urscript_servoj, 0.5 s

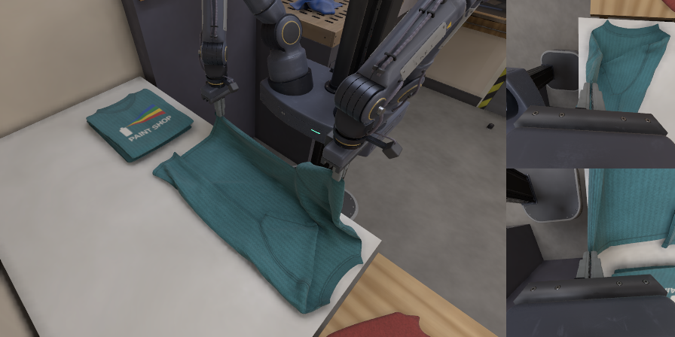R joints 17 24 4 135 -54 26 -54, 305 -263 94, 0 0 -100, 100 0 0, 2. L joints -15 16 -18 113 -19 57 -82, 379 246 224, -8 1 -100, 100 -4 -8, 4. Torso joints 571. Base. Camera 850 405 756, -48 -45 -75, -68 73 0
servoj([0.2952, 0.4225, 0.0630, 2.3507, -0.9383, 0.4552, -0.9365]) # right
rq_move(249) # right
servoj([-0.2697, 0.2834, -0.3089, 1.9691, -0.3263, 1.0006, -1.4329]) # left
rq_move(247) # left
set_torso([0.571])
set_base([0.000, 0.000, 0.0000])

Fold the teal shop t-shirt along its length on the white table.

servoj([0.3162, 0.5584, 0.1664, 2.1110, -0.7257, 0.7287, -1.0992]) # right
rq_move(242) # right
servoj([-0.1947, 0.5512, -0.2952, 1.7314, -0.2383, 1.0475, -1.6082]) # left
rq_move(255) # left
set_base([0.000, 0.000, 0.0001])
